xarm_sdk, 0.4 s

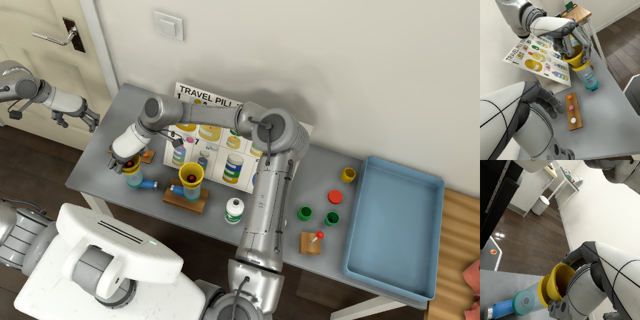R 400 216 995, 5 18 -98, -87 49 5, 38, tips 15 25 132, 26 79 134, 7 78 135, -11 46 60. L 445 408 997, 0 0 -100, -38 92 0, 62, tips 12 -11 134, 26 -89 135, 7 -90 135, -11 -43 71. Camera -1 -180 2070, 45 8 -89, 36 -93 9
right.set_servo_cartesian([399.6, 215.7, 994.9, 177.0, 10.5, -120.2])
right.set_gripper_position(308)
right.move_thumb(14.5, 24.8, 132.2)
right.move_index(25.8, 79.4, 134.0)
right.move_middle(6.6, 77.7, 134.5)
right.move_ring(-10.9, 46.2, 60.1)
left.set_servo_cartesian([444.6, 408.3, 997.0, -179.9, 0.2, -157.4])
left.set_gripper_position(507)
left.move_thumb(12.2, -11.4, 133.6)
left.move_index(25.9, -89.2, 135.0)
left.move_middle(6.7, -89.7, 135.0)
left.move_ring(-10.8, -43.4, 71.4)

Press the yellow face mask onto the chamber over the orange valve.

right.set_servo_cartesian([399.8, 216.4, 986.9, 177.4, 10.0, -120.0])
right.set_gripper_position(188)
right.move_thumb(14.5, 23.9, 132.1)
right.move_index(25.7, 79.5, 135.0)
right.move_middle(6.6, 76.8, 134.6)
right.move_ring(-10.8, 45.4, 60.7)
left.set_servo_cartesian([445.8, 410.0, 996.2, -179.9, 0.1, -157.4])
left.set_gripper_position(509)
left.move_thumb(12.4, -11.5, 133.6)
left.move_index(26.1, -89.3, 134.8)
left.move_middle(6.6, -89.2, 135.0)
